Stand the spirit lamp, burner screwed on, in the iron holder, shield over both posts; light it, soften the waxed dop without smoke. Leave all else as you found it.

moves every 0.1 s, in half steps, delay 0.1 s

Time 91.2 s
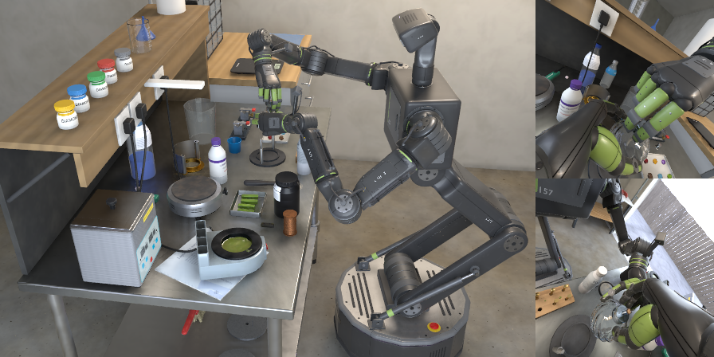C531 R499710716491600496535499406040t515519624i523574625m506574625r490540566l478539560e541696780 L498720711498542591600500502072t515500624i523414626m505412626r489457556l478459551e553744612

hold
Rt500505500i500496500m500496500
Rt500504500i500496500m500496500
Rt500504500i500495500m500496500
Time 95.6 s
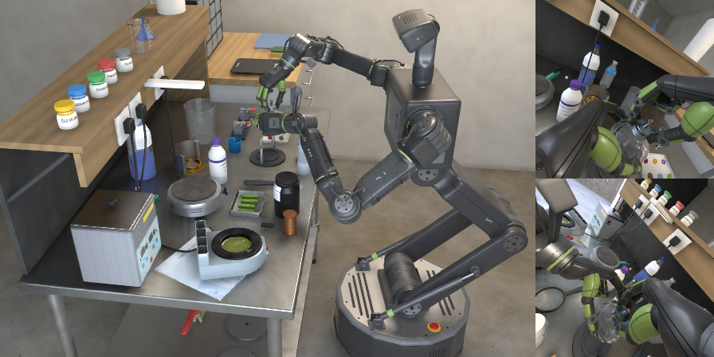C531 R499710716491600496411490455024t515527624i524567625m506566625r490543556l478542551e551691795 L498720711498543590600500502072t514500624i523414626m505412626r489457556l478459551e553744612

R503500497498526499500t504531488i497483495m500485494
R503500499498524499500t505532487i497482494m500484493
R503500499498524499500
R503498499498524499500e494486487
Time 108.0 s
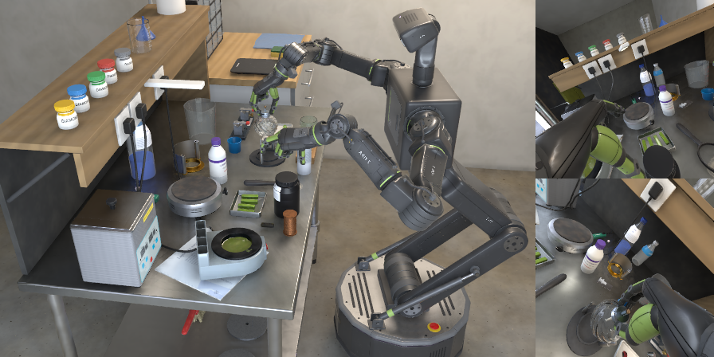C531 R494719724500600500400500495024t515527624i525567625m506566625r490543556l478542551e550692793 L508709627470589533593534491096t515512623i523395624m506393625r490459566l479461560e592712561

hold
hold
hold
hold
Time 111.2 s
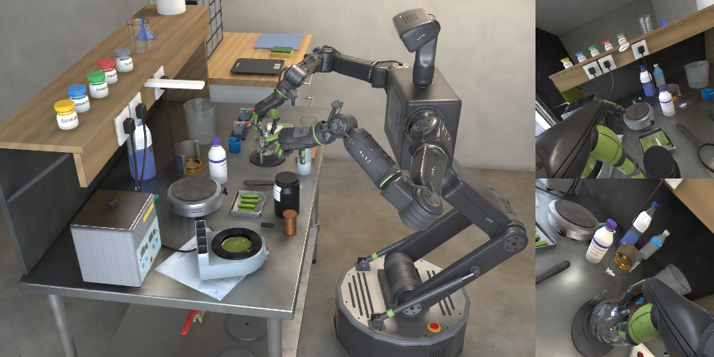C531 R494740725500600500400500495025t516527624i524567625m506566625r490543556l478542551e551701796 L508709627470589533593534491096t515512623i523395624m506393625r490459566l479461560e593712561

R502502501t501524492
hold
hold
hold
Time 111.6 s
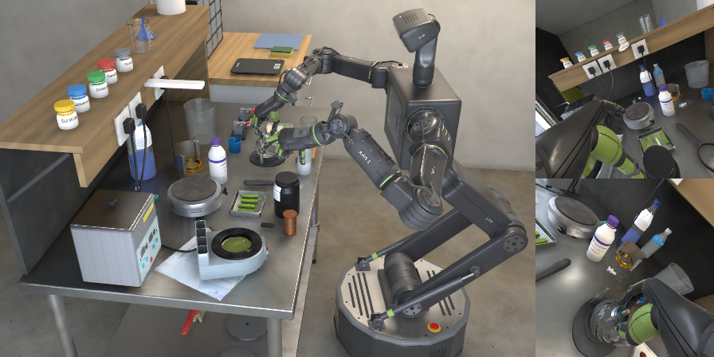C531 R494741725500600500400500495025t515527624i524567625m506566625r490543556l478542551e551701796 L508709627470589533593534491096t515512623i523395624m506393625r490459566l479461560e593712561

hold
R499498502
hold
hold
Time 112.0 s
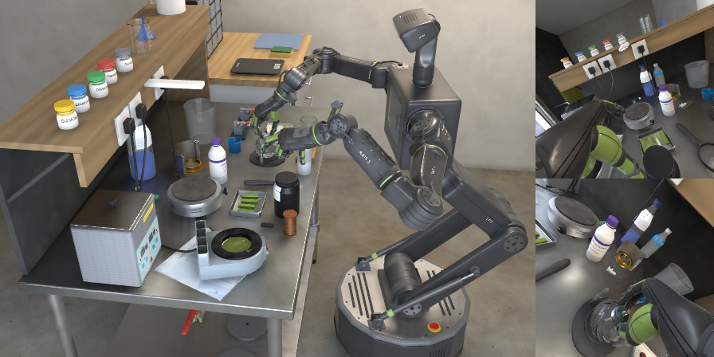C531 R494741725500600500400499495025t515527624i524567625m506566625r490543556l478542551e551701796 L508709627470589533593534491096t515512623i523395624m506393625r490459566l479461560e593712561

hold
hold
hold
hold
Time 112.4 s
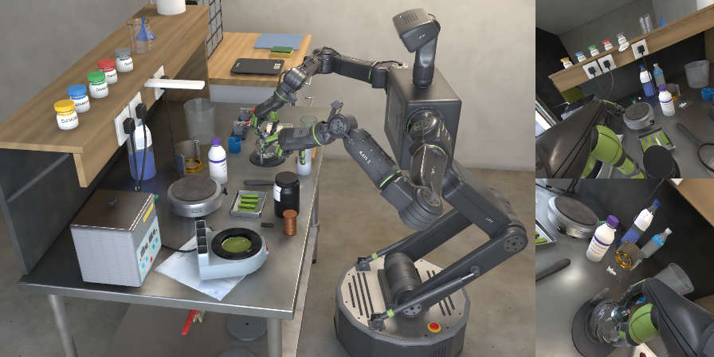C531 R494741725500600500400500495025t515527624i524567625m506566625r490543556l478542551e551701796 L508709627470589533593534491096t515512623i523395624m506393625r490459566l479461560e593712561

hold
R502500501
R502506501
R502508501
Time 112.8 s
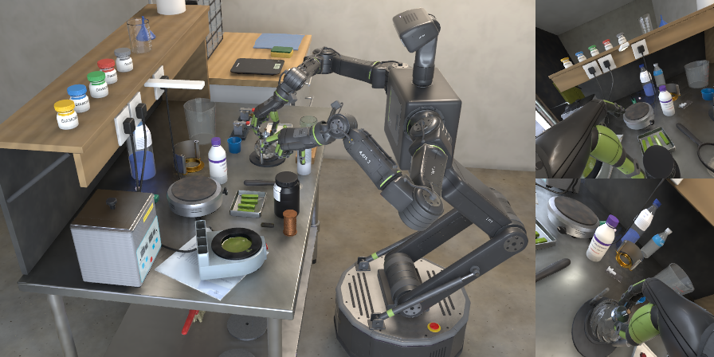C531 R494741725500600500400500495025t515527624i524567625m506566625r490543556l478542551e551701796 L508709627470589533593534491096t515512623i523395624m506393625r490459566l479461560e593712561

R501508503
R503508503
R502498501
R501498503t502527491i498485496m500489496
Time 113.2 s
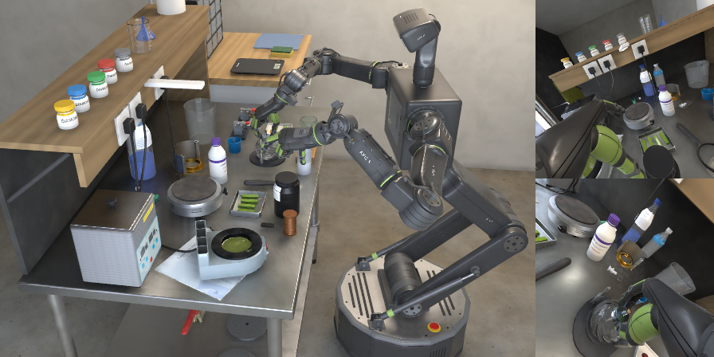C531 R494742725499600500400499495025t515527624i524567625m506566625r490543556l478542551e551702796 L508709627470589533593535491096t515512623i523395624m506393625r490459566l479461560e593712561

hold
Ri498485495
hold
hold
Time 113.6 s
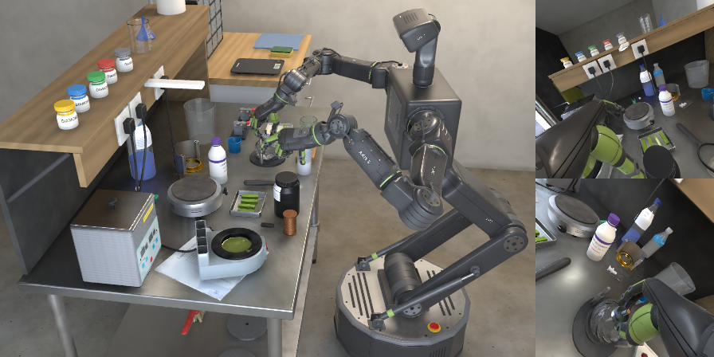C531 R494742725499600500400499495024t515527624i524566625m506566625r490543556l478542551e551702796 L508709627470589533593534491096t515512623i523395624m506393625r490459566l479461560e592712561

hold
hold
hold
hold
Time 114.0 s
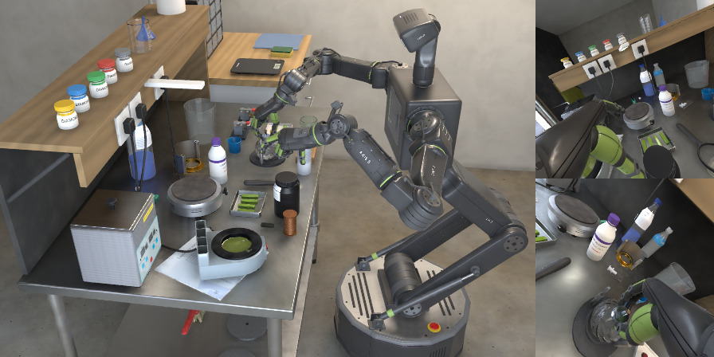C531 R494742725499600500400499495024t515527624i524566625m506566625r490543556l478542551e551702796 L508709627470589533593534491096t515512623i523395624m506393625r490459566l479461560e592712561

hold
hold
hold
hold
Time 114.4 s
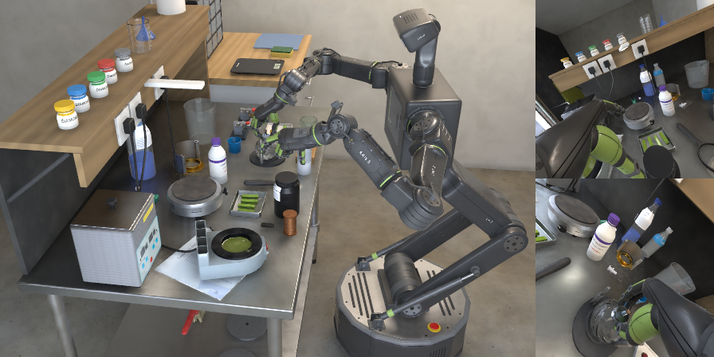C531 R494742725499600500400499495024t515527624i524566625m506566625r490543556l478542551e551702796 L508709627470589533593534491096t515512623i523395624m506393625r490459566l479461560e592712561

hold
hold
Rt504527490
hold
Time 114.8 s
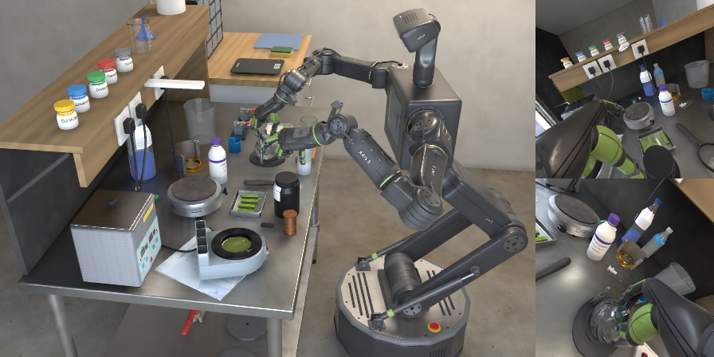C531 R494742725499600500400499495024t515527624i524566625m506566625r490543556l478542551e551702796 L508709627470589533593534491096t515512623i523395624m506393625r490459566l479461560e592712561

hold
hold
hold
hold
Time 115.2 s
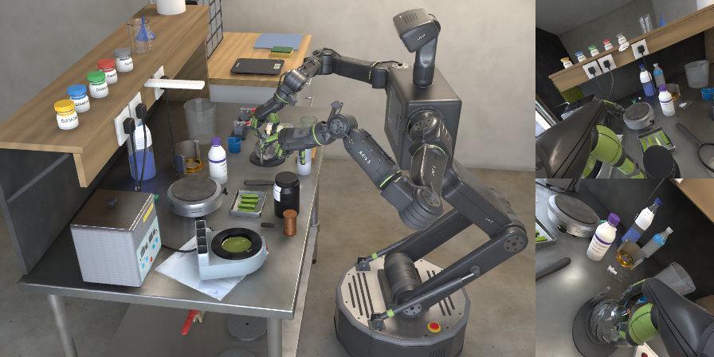C531 R494742725499600500400499494024t515527624i524567625m506566625r490543556l478542551e551702796 L508709627470589533593534491096t515512623i523395624m506393625r490459566l479461560e592712561

hold
hold
hold
hold
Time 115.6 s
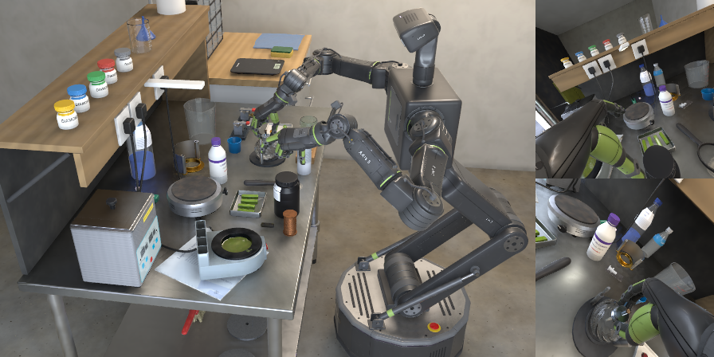C531 R494742725499600500400499494024t515527624i524567625m506566625r490543556l478542551e551702796 L508709627470589533593534491096t515512623i523395624m506393625r490459566l479461560e592712561

hold
hold
hold
hold
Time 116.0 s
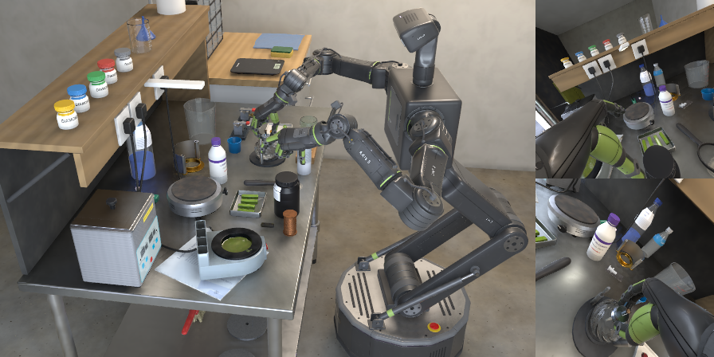C531 R494742725499600500400499495024t515527624i524567625m506566625r490543556l478542551e551702796 L508709627470589533593534491096t515512623i523395624m506393625r490459566l479461560e592712561

hold
hold
hold
hold
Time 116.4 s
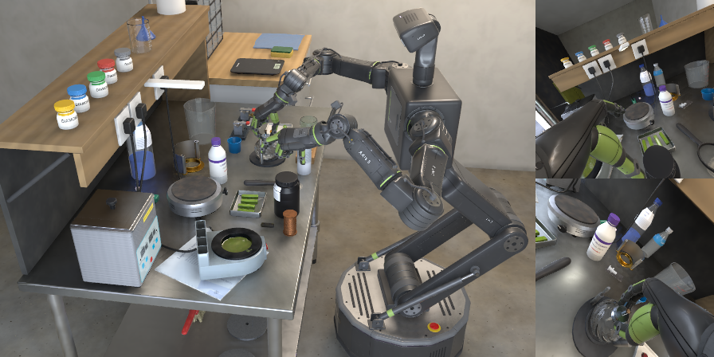C531 R494742725499600500400499495024t515527624i524567625m506566625r490543556l478542551e551702796 L508709627470589533593534491096t515512623i523395624m506393625r490459566l479461560e592712561

hold
Rt501518495i498490497m500493497
Rt500504499i499498499m500498499
Rt500499500i500501500m500501500
